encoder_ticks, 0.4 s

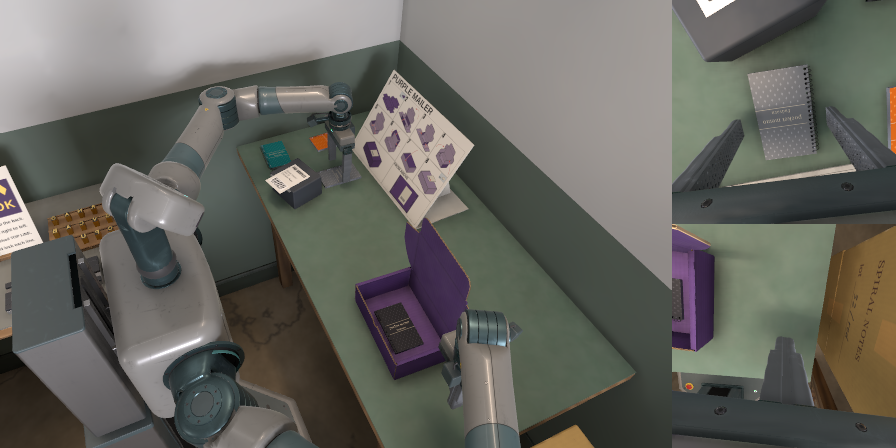R joints 105 61 -95 121 -79 94 -117, 498 -325 146, 0 0 -100, -6 -100 0, 0. L joints 85 62 -86 83 88 -90 -161, 626 515 39, -1 0 -100, 3 100 0, 104. Torso joints 604. Base. Camera 118 -611 1118, 27 62 -74, 91 -41 -1
3245,2743,972,3424,1146,3114,719,0,3017,2754,1074,2991,3047,1020,215,104,604,0,0,2048

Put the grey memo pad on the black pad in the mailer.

3245,2743,972,3424,1146,3114,719,0,2989,2754,1072,2989,3037,1049,217,104,604,0,0,2048
